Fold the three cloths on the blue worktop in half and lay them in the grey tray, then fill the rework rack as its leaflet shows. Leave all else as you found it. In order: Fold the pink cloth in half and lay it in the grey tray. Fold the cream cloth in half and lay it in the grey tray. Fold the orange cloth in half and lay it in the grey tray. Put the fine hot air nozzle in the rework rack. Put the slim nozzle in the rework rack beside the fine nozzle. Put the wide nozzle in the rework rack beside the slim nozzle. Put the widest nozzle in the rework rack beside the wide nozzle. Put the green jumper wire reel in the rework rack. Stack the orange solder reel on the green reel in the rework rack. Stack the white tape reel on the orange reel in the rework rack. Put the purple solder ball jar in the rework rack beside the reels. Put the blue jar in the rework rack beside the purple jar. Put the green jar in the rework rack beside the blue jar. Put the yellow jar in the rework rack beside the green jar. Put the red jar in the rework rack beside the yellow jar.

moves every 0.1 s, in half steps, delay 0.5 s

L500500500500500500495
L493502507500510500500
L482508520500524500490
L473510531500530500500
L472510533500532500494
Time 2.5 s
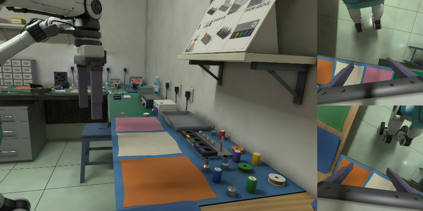C512 R453537389500600500447500585128e418476323 L424527467500600500446500584128e359473504

L473510531500534500500
L473510531500534500495
L473510531500534502500e474508531
L473510531500534502495
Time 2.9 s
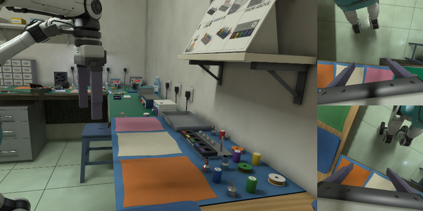C512 R453537389500600500447500585128e418476323 L420529471500600500459500591118e357474509

L473510531500534500500
L473512531500534500495
L473510531502532502500
L473510531502532502494
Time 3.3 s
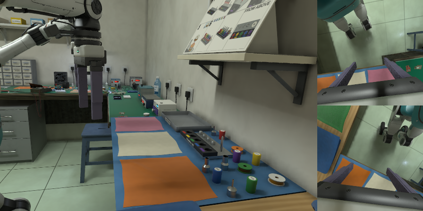C512 R453537389500600500447500585128e418476323 L414531478500600500484500599107e351477517

L473510531500534500500
L473510531500534500495
L473510531500534500500e471512525
L473510531500532502495e469512523
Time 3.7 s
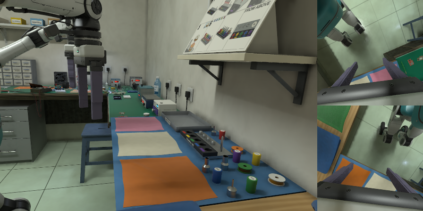C512 R453537389500600500447500585128e418476323 L408533485500600500510500599097e346480524

L473510531500532502500e471516523
L473512531500534500495e471518523
L473510531500534500500
L473510531500534500494
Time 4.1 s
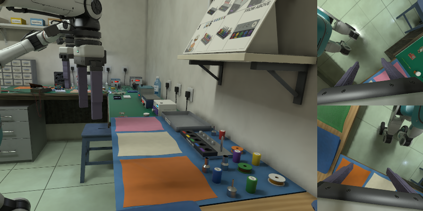C512 R453537389500600500447500585128e418476323 L402536492501600500536500593086e340483531

L473510531502534500500
L473510531502532500495
L473510531500532502500
L473510531500534502495
